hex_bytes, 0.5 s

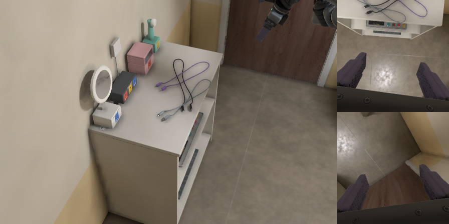R 435 948 2191, -17 99 -1, -73 -12 68, 94. L 386 932 1347, -34 93 14, 44 2 90, 94. Base. Camera 1345, -1 73 69, 100 1 0

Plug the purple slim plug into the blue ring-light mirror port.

8008008008008008000008008008008008008000008A7D36800
